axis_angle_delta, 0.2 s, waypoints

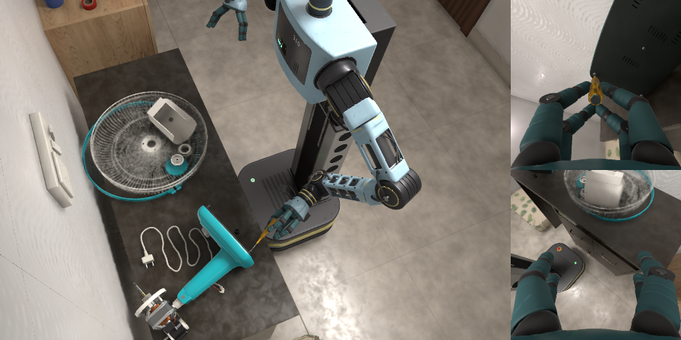R 157 -390 994, 49 41 -76, 63 -77 -1, 112, tips 19 -66 131, 19 66 131, -19 66 131, -19 -66 131. L 300 366 912, 92 37 -14, 8 -52 -85, 7, tips 18 11 131, 19 -13 131, -19 -5 130, -19 5 130. Camera 596 772 2234, -22 -42 -88, -92 39 4

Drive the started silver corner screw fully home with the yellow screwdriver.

right position: 0.1 0.1 0.0; rotation: -0.64 0.76 -0.11 0.1; index: 0.0 0.0 0.0; middle: 0.0 0.0 0.0; ring: 0.0 0.0 0.0
left position: 0.3 0.1 -0.1; rotation: 0.62 0.75 0.24 0.2; gripper: 0.0; thumb: 0.1 -2.3 -1.3; index: 0.1 3.5 -2.3; middle: 0.0 3.0 -2.2; ring: 0.0 -3.1 -2.2
